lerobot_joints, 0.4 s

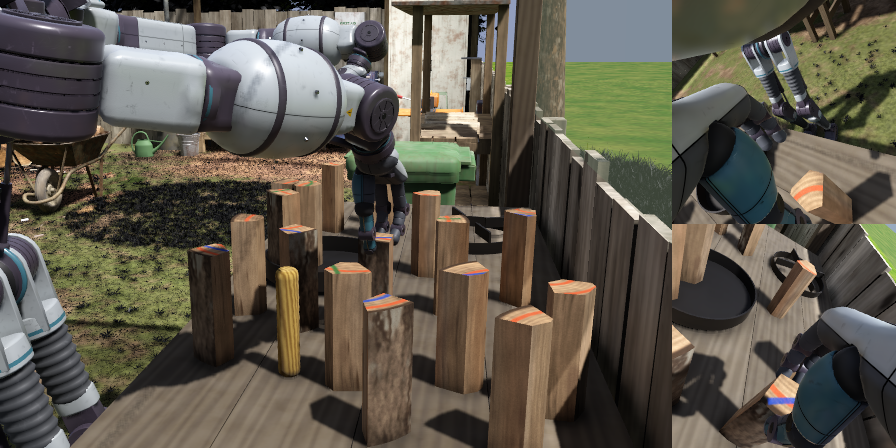R joints 87 58 -88 103 94 -48 -21, 658 -194 1030, 0 0 -100, 48 88 0, 42, tips 21 25 153, 30 87 154, 6 88 154. L joints 87 62 -76 76 114 -114 -122, 597 503 1116, 1 0 -100, 79 61 0, 91, tips 22 -2 153, 30 -113 154, 6 -114 154. Torso joints 560. Base. Camera 563 -1286 1344, 2 97 -26, 100 -2 -1
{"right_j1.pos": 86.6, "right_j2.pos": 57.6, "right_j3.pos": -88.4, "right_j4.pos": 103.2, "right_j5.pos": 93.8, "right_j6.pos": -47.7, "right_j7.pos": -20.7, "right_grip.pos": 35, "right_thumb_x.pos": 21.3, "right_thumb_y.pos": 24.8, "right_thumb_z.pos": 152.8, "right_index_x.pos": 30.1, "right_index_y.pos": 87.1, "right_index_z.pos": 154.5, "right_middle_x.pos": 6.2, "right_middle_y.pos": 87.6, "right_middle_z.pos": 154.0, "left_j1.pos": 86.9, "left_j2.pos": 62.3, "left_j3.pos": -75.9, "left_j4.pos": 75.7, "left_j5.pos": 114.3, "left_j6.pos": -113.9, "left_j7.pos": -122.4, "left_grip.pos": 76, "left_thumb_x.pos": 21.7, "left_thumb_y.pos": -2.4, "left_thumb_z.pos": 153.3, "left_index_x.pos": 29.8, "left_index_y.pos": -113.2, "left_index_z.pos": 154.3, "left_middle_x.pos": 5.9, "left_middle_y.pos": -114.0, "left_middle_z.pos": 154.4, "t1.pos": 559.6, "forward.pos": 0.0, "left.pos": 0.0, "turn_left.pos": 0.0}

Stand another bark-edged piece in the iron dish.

{"right_j1.pos": 86.8, "right_j2.pos": 57.6, "right_j3.pos": -88.3, "right_j4.pos": 103.4, "right_j5.pos": 93.9, "right_j6.pos": -47.9, "right_j7.pos": -20.5, "right_grip.pos": 23, "right_thumb_x.pos": 25.2, "right_thumb_y.pos": 60.3, "right_thumb_z.pos": 142.9, "right_index_x.pos": 29.9, "right_index_y.pos": 64.1, "right_index_z.pos": 147.7, "right_middle_x.pos": 5.7, "right_middle_y.pos": 74.5, "right_middle_z.pos": 150.1, "left_j1.pos": 86.9, "left_j2.pos": 62.3, "left_j3.pos": -75.9, "left_j4.pos": 75.7, "left_j5.pos": 114.3, "left_j6.pos": -113.9, "left_j7.pos": -122.4, "left_grip.pos": 77, "left_thumb_x.pos": 21.8, "left_thumb_y.pos": -2.0, "left_thumb_z.pos": 153.2, "left_index_x.pos": 29.8, "left_index_y.pos": -113.2, "left_index_z.pos": 154.3, "left_middle_x.pos": 5.9, "left_middle_y.pos": -114.2, "left_middle_z.pos": 154.4, "t1.pos": 559.8, "forward.pos": 0.1, "left.pos": 0.0, "turn_left.pos": 0.0}
